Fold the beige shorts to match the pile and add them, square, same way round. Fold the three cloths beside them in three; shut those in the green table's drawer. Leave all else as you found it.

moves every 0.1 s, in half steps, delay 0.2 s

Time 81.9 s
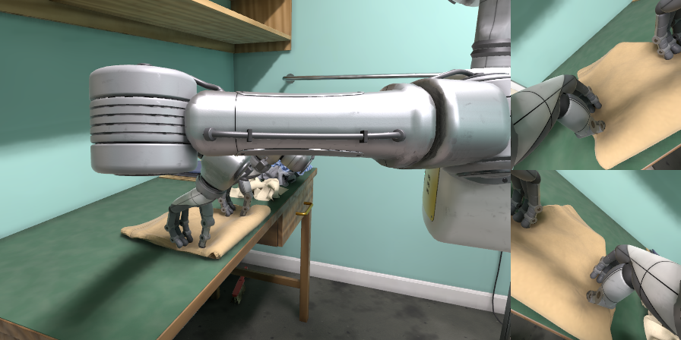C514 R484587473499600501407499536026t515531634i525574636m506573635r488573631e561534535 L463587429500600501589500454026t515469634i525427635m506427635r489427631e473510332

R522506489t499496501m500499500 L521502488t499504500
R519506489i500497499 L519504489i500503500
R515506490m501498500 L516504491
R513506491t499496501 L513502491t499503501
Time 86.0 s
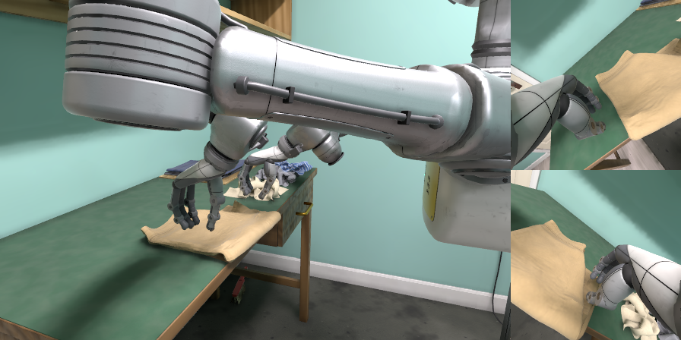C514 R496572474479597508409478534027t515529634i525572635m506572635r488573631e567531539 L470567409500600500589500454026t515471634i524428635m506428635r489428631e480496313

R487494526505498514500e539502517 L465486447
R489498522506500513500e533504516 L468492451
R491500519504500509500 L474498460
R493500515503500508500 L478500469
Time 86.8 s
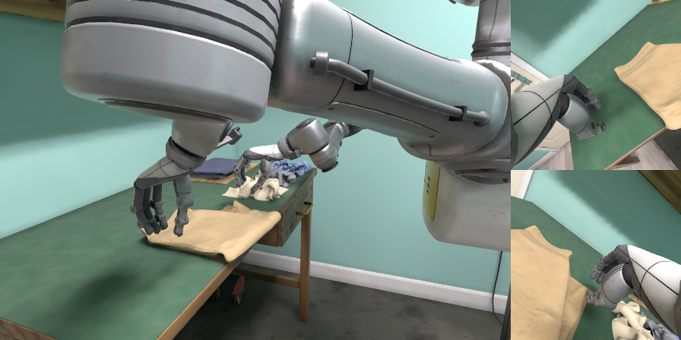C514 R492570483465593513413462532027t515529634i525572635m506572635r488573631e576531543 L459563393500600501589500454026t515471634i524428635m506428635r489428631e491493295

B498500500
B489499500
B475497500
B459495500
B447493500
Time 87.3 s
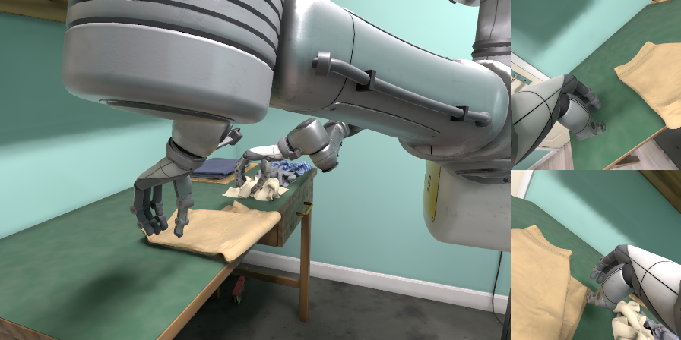C514 R492571483465593513413463532027t515529634i525572635m506572635r488573631e577531543 L460563393500600500589500454026t515471634i524428635m506428635r489428631e492493294

B441492500
B442493501
B449494501
B460495500
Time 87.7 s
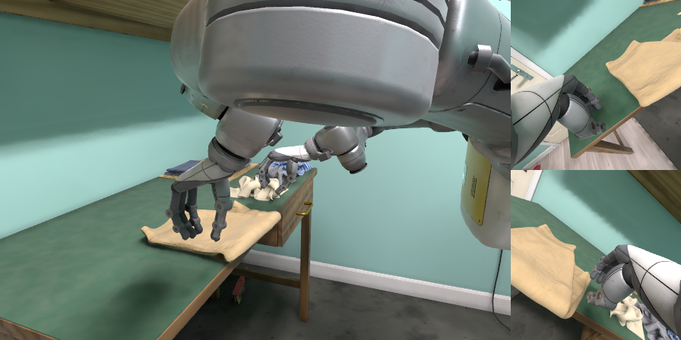C514 R512570477465593513413462532027t515529634i525572635m506572635r488573631e596531538 L480562387500600501589500454026t515471634i524428635m506428635r489428631e511493289

B474497499
hold
hold
hold
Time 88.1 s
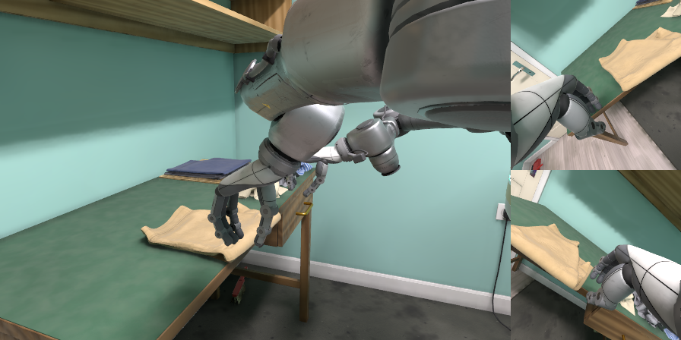C514 R529570472465593513413462532027t515529634i525572635m506572635r488573631e613531533 L496562382500600501589501454026t515471634i524428635m506428635r489428631e528493284

hold
hold
hold
hold
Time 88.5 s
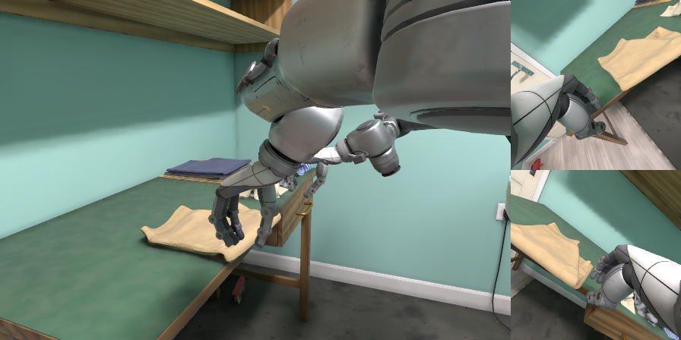C514 R528571472465593513413463532027t515529634i525572635m506572635r488573631e614531533 L496563383500600500589500454026t515471634i524428635m506428635r489428631e528493285

hold
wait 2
L506502501503498498500
L512504506508496494500
L522506517514494488500
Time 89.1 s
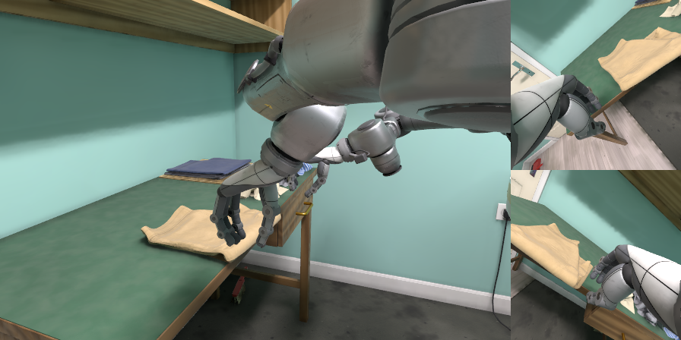C514 R529570472465593513413462532027t515529634i525572635m506572635r488573631e614531533 L496563382500600501589500454026t515471634i524428635m506428635r489428631e528493284

L533508526521492481500e492504510
L544510535528488473500e492502510
L553508541535482466500e492506510
L561506548539476458500e490510510
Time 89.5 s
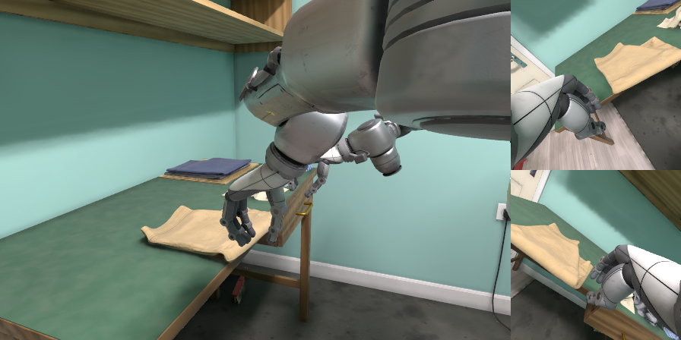C514 R529570472465593513413462532027t515529634i525572635m506572635r488573631e614531533 L502564387510599512591496459026t515471634i524428635m506428635r489428631e528494285

L567500553543472450500e490512510
L572492557546466441500e490514510
L573482559549460431500e491514511
L569474559550454421500e490516510
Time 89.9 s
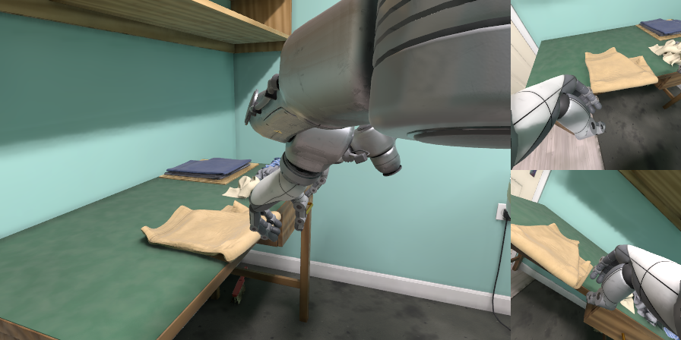C514 R529570472465593513413462532027t515529634i525572635m506572635r488573631e614531533 L515564400533584542593477471026t515471634i524428635m506428635r489428631e527495286

L560464558551450413500e490518510
L550454553550444404500e490518510
L533450547548440395500e489518512
L515450538545436387500
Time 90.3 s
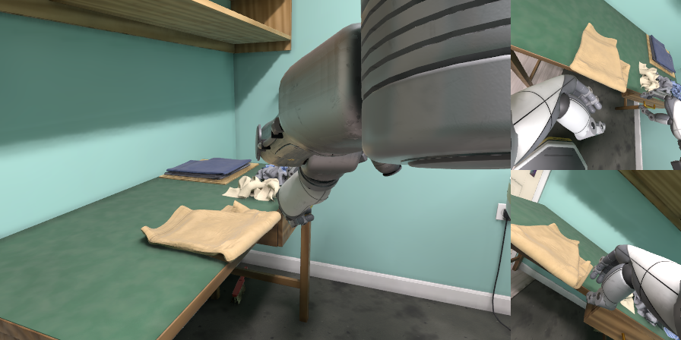C514 R529570472465593513413462532027t515529634i525572635m506572635r488573631e614531533 L529556414548538579575436485026t515471634i524428635m506428635r489427631e525497287

L496452530542434382500
L485458520538436377500
L474468511536436377500e490520510
L465482503535438375500e489518512
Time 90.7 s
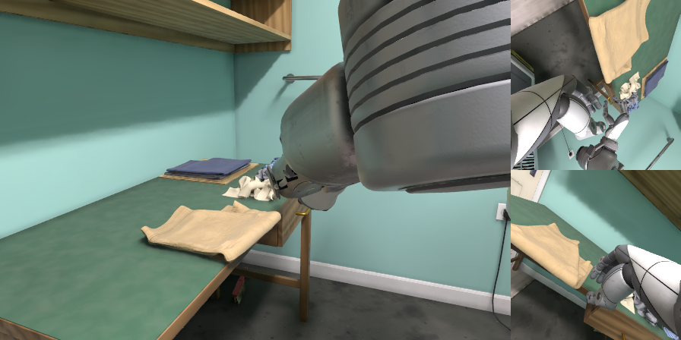C514 R529570472465593513413462532027t515529634i525572635m506572635r488573631e614531533 L529544423513482598515403480026t515471634i524428635m506428635r489427631e524500288

L462492495535440375500e490514517
L462506488533442377500e490514514
L461516483534444378500e490512514
L462524478536444381500e492512516
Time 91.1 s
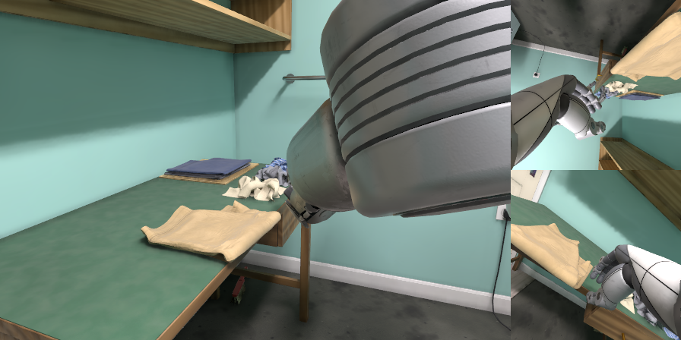C514 R529570472465593513413462532027t515529634i525572635m506572635r488573631e614531533 L519540423450476583451429450026t515471634i524428635m506428635r489427631e523503289

L466532475537444386500e490510514
L469536470537444393500e492514513
L473540468539444399500e492514513
L476544466539442406500e490514514
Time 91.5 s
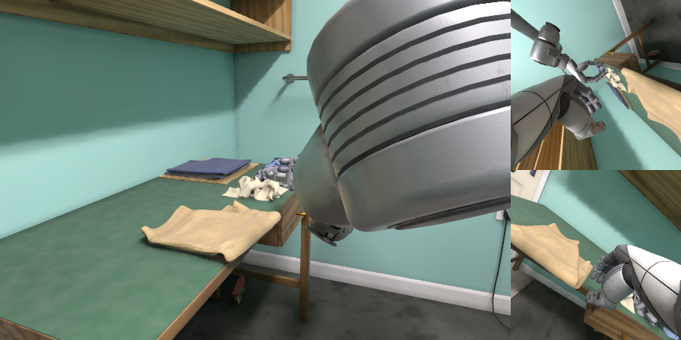C514 R529570472465593513413462532027t515529634i525572635m506572635r488573631e614531533 L510547418417516553445495417026t515471634i524428635m506428635r489427631e522504290

L477544465539444414500e492508516
L482542464538444422500e492510516
L485540462535446431500e493510515
L488538462533448440500e492506513
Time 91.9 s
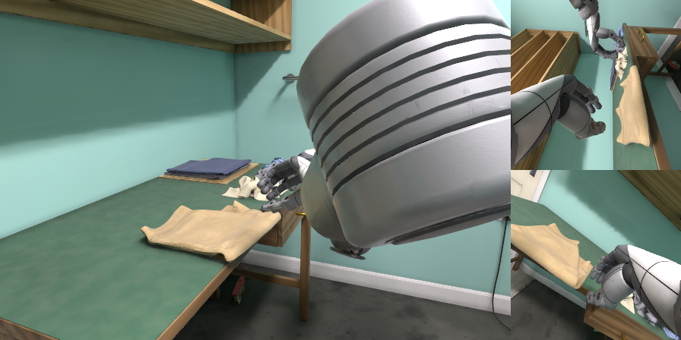C514 R529570472465593513413462532027t515529634i525572635m506572635r488573631e614531533 L505558410425558532495542410026t515471634i524428635m506428635r489427631e521506291

L489536464530452449500e492506510
L490532465529456458500e493504515
L493528469525460466500e492506513
L494522470522464472500e494508512
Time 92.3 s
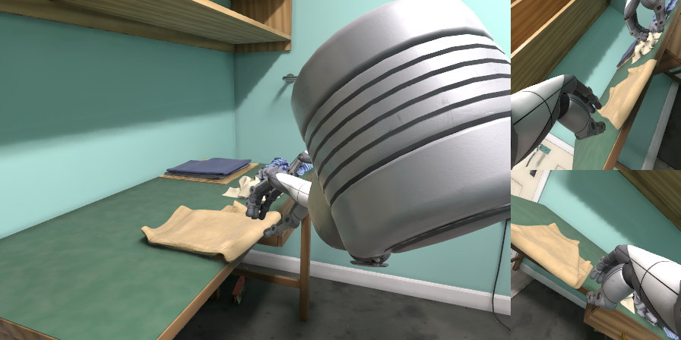C514 R529570472465593513413462532027t515529634i525572635m506572635r488573631e614531533 L503567403444579524545554428026t515471634i524428635m506428635r489427631e521508292

L496520473515470477500e495506513
L498514480513476484500e493502515
L498510484509482489500e493500515
L499506488507488493500
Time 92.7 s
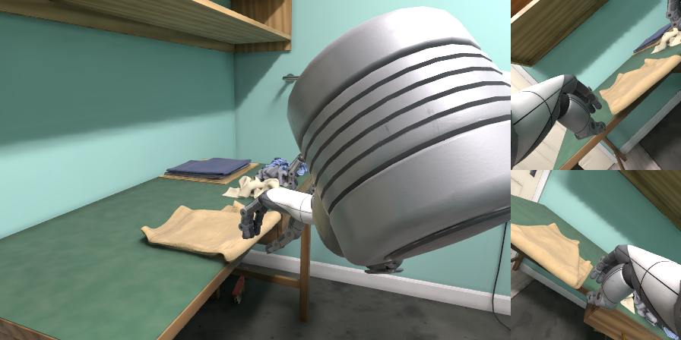C514 R529570472465593513413462532027t515529634i525572635m506572635r488573631e614531533 L502571397454586524570551450026t515471634i524428635m506428635r489427631e520509292

hold
hold
hold
hold
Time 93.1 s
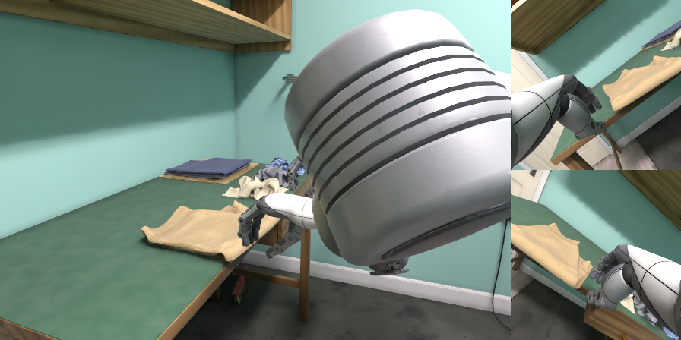C514 R529570472465593513413462532027t515529634i525572635m506572635r488573631e614531533 L502573395456587525575550458026t515471634i524428635m506428635r489427631e520509293

Rt500499500i500501500m500501500r500501500 L502500499
R500502493501500502500t499496500i500505500m500505500r500504500 L501504504t499503500i500496500m500496500r500497500
R496508488502500506500t499493500i500508500m500508500r500508500 L501508512501498502500t499506500i500493500m500493500r500493500
R492516481503502508500t498490500i500510500m500510500r500510500 L500512517502498503500t498509500i500490500m500490500r500490500
R489518478504502509500t498489500i500511500m500511500r500511500 L502514523503498505500t498511500i500489500m500490500r500489500
R488520476504502509500t498489500i500511500m500511500r500511500 L500516524505500507500t498511500i500489500m500489500r500489500
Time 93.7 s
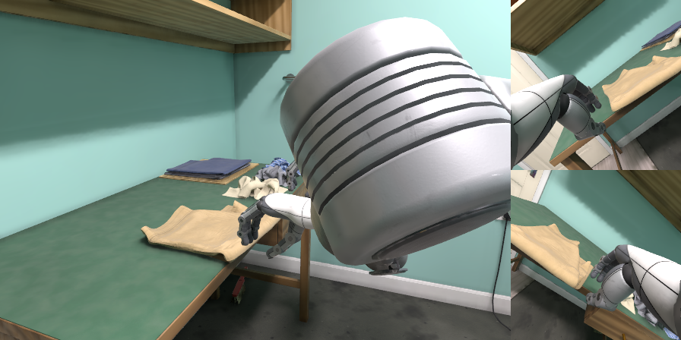C514 R528571471463592514414461532035t514525634i525576635m506576635r488577631e613533532 L502573397456586525575550458032t515473634i524425635m506425635r489424631e519510295

R488522476505502511500t498489500i500511500m500511500r500511500 L500518524503500508500t498511500i500489500m500489500r500489500
R487522478505502511500t498490500i500510500m500510500r500510500 L497520524503498508500t498511500i500489500m500489500r500489500
R487522482505502511500i500506500r500506500 L497520524503498505500e485526545
R486524483504502512500 L496520522503498505500e487524541
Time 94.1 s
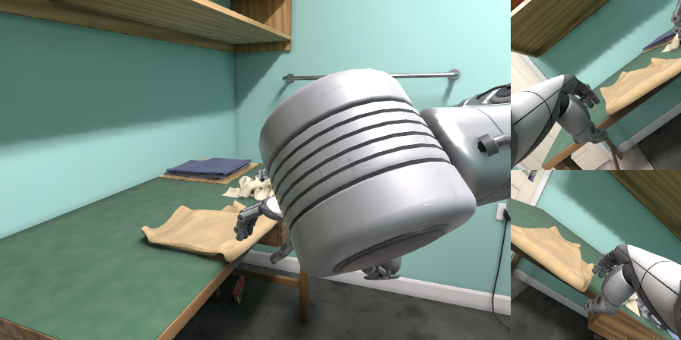C514 R526575467457589517417454532062t512512634i525590635m506590635r488591631e609540528 L501576402452584526574554460059t512487634i524411636m506411635r489410631e516516301

R487526485504502512500 L495520521505500507500e489522537
R486526488506502513500 L492522520503500508500e491528533
R485524489506502513500 L491522519505498507500e492526530
R486526490506502513500 L490524517505498507500
